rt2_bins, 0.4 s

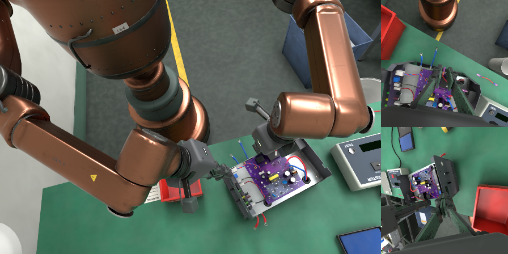R 631 234 141, 2 47 -88, 21 -86 -46, 0. L 572 359 100, -18 -5 -98, -23 97 0, 16. Camera 771 214 713, -46 -6 -89, 20 96 -17

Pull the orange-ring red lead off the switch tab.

0 128 128 128 128 128 128 255 128 128 127 129 128 128 255
